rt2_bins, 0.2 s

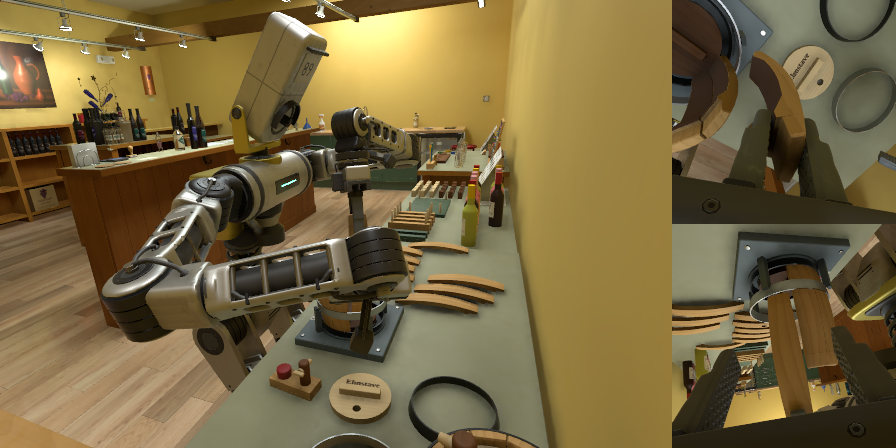R 382 -269 250, -32 70 -64, -91 -41 0, 70. L 318 -96 307, 12 -22 -97, 47 -85 25, 21. Base. Camera 557 -791 554, -36 88 -31, 93 37 -5

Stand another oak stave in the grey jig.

0 128 128 128 128 128 128 93 126 134 128 131 129 129 255 128 128 128
